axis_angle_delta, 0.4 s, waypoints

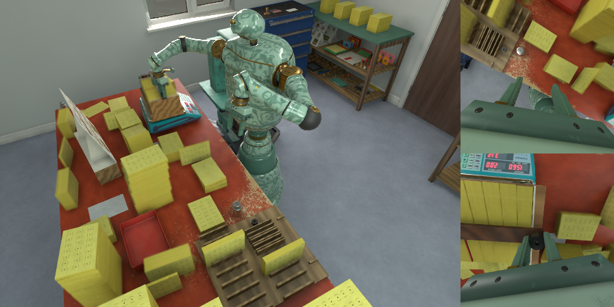R 372 -437 283, 0 1 -100, 2 100 1, 27. L 409 242 410, 25 0 -97, 0 -100 0, 58. Base. Camera 1046 954 1156, -47 -56 -68, -74 67 -4

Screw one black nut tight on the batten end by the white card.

right position: -0.1 -0.1 -0.1; rotation: -0.01 -0.02 -1.00 13.3; gripper: 0.0
left position: 0.0 -0.1 0.0
